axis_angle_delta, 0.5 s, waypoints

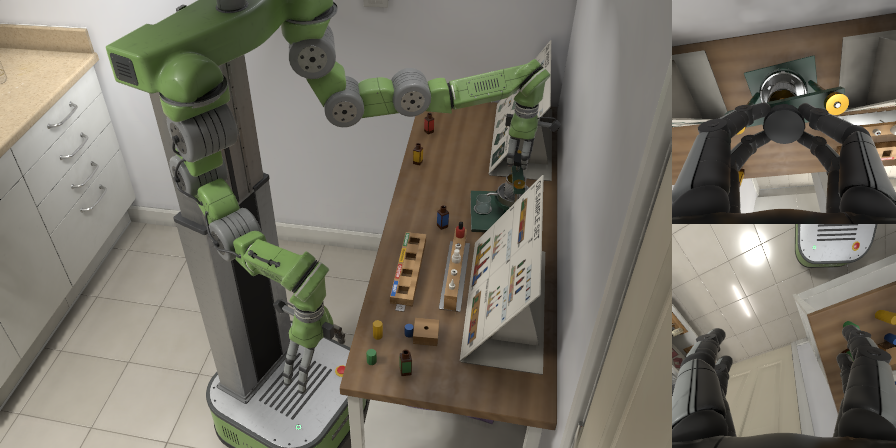R 414 -319 172, 0 0 -100, 0 100 0, 126, tips 18 -74 147, 18 74 147, -18 74 147, -18 -74 147. L 522 523 200, 0 0 -100, 20 -98 0, 30, tips 19 23 146, 18 -23 145, -18 -22 145, -18 23 146. Base. Camera 1014 -1020 1350, -45 61 -66, 83 55 -6

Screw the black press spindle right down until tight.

right position: 0.0 0.0 0.0; index: 0.0 0.0 0.0; middle: 0.0 0.0 0.0; ring: 0.0 0.0 0.0
left position: 0.0 0.0 0.2; rotation: -0.01 -0.04 1.00 4.3; gripper: 3.3; thumb: 0.0 0.2 0.0; index: 0.0 -0.1 0.0; middle: 0.0 -0.1 0.0; ring: 0.0 0.3 0.0
base: 0.0 0.0 0.0
